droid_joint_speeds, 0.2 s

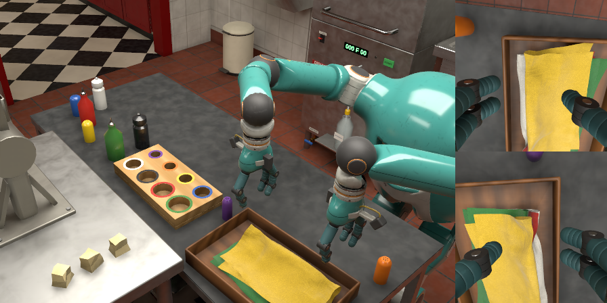R joints 132 51 -81 70 -74 99 46, 599 -123 153, 0 0 -100, -100 -4 0, 55, tips 0 -37 145, 12 35 147, -12 36 146. L joints 133 52 -82 73 -72 98 53, 587 116 156, 0 -1 -100, 100 4 0, 58, tips 0 38 146, 12 -37 147, -12 -38 147. Torso joints 362. Base. Camera 1237 502 902, -54 -61 -57, -75 66 0

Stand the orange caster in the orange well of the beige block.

[-0.04, 0.16, 0.00, 0.13, -0.01, -0.01, 0.01, 0.56, 0.000, 0.000, 0.000, 0.000, 0.000, 0.000, 0.000, 0.000, 0.000, -0.01, 0.22, 0.03, 0.39, 0.03, -0.03, 0.14, 0.53, 0.000, 0.000, 0.000, 0.000, 0.000, 0.000, 0.000, 0.000, 0.000, 0.000, 0.000, 0.000, 0.00]
